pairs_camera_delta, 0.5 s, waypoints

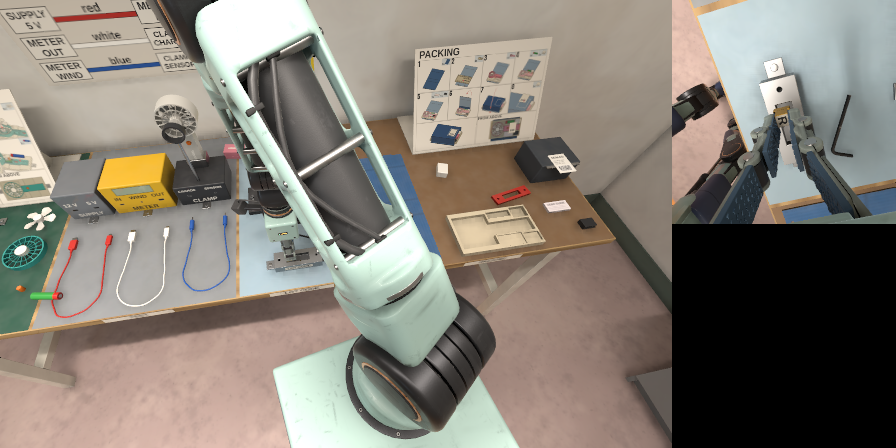R -112 63 784, 0 55 84, -17 -82 54, 13. Base. Camera 755, 0 -56 -83

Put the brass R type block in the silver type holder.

position x=+0 y=+1 z=+4 rotation rx=+0.0 ry=-0.1 rz=+0.1 grip=-12 | base forward=+0 left=+0 turn_left=+0.0
